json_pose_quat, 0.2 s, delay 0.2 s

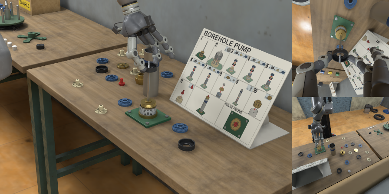R 612 -60 208, 20 -36 -91, 87 50 0, 48, tips 0 -37 176, 30 97 176, 0 34 178, -30 95 176. Base. Camera -5 -1420 806, 37 82 -44, 92 -40 2
{"arm": {"position": [0.612, -0.060, 0.208], "rotation": [0.180, 0.490, 0.847, -0.106], "gripper": 0.048, "thumb": [0.000, -0.037, 0.176], "index": [0.030, 0.097, 0.176], "middle": [0.000, 0.034, 0.178], "ring": [-0.030, 0.095, 0.176]}, "base": [0.000, 0.000, 0.000]}

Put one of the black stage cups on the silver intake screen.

{"arm": {"position": [0.612, -0.060, 0.133], "rotation": [0.181, 0.489, 0.847, -0.104], "gripper": 0.033, "thumb": [0.000, -0.027, 0.174], "middle": [0.000, 0.018, 0.174]}}
